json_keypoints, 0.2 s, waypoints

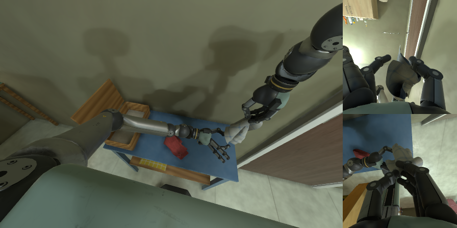R 470 -229 366, 1 1 -100, -10 -99 -1, 0, tips 0 -10 145, 23 0 146, 0 6 148, -23 -2 146. L 451 -204 167, -1 -100 -3, 100 0 0, 40, tips 0 30 145, 23 -103 129, 0 -28 147, -23 -101 131. Base. Camera 129 17 728, 60 14 -79, 23 -97 0
{"right": {"points": [469.5, -229.9, 485.6, 471.2, -218.9, 365.7, 469.2, -238.8, 365.6], "thumb": [0.0, -10.2, 145.2], "index": [23.0, -0.2, 145.8], "middle": [0.0, 6.5, 148.1], "ring": [-23.0, -1.8, 145.6]}, "left": {"points": [452.0, -84.2, 170.9, 481.4, -204.3, 167.2, 421.5, -204.0, 167.4], "thumb": [0.0, 29.6, 144.9], "index": [23.0, -103.1, 128.6], "middle": [0.0, -27.9, 146.9], "ring": [-23.0, -100.5, 131.1]}, "base": [0.0, 0.0, 0.000]}

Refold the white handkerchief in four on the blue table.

{"right": {"points": [469.6, -230.0, 485.6, 471.3, -219.1, 365.7, 469.3, -239.0, 365.5], "thumb": [0.0, -7.7, 143.8], "index": [23.0, -0.5, 145.7], "middle": [0.0, 1.3, 146.1], "ring": [-23.0, -1.7, 145.6]}, "left": {"points": [451.7, -100.4, 171.6, 481.4, -220.5, 167.5, 421.3, -220.3, 167.7], "thumb": [0.0, 29.8, 144.9], "index": [23.0, -102.6, 128.2], "middle": [0.0, -28.1, 147.0], "ring": [-23.0, -102.8, 128.9]}, "base": [0.0, 0.2, 0.000]}
